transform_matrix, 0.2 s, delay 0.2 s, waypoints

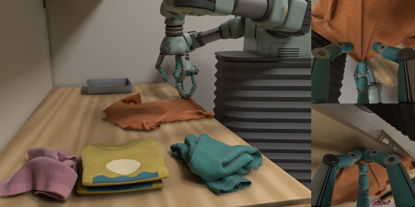R 343 -54 26, -10 36 -93, -30 88 37, 1, tips 0 -10 145, 7 2 143, -7 5 144. L 394 104 129, 0 -18 -98, 98 18 -3, 39, tips 0 27 147, 24 -14 146, -23 -14 147. Base. Camera 388 1126 289, 7 -97 -24, -100 -7 0
right matrix: -0.948 -0.304 -0.098 0.343 -0.318 0.878 0.358 -0.054 -0.023 0.371 -0.929 0.026; gripper: 0.001; thumb: 0.000 -0.010 0.145; index: 0.007 0.002 0.143; middle: -0.007 0.005 0.144
left matrix: -0.185 0.983 0.002 0.394 0.967 0.182 -0.177 0.104 -0.174 -0.031 -0.984 0.129; gripper: 0.039; thumb: 0.000 0.027 0.147; index: 0.024 -0.014 0.146; middle: -0.023 -0.014 0.147
base: 0.000 0.000 0.000

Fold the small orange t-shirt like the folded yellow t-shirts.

right matrix: -0.941 -0.322 -0.106 0.345 -0.338 0.871 0.356 -0.045 -0.022 0.371 -0.928 0.025; gripper: 0.021; thumb: 0.000 0.012 0.130; index: -0.019 -0.011 0.122; middle: 0.019 -0.011 0.123
left thumb: 0.000 0.028 0.147; middle: -0.023 -0.013 0.147
base: 0.000 0.000 -0.022
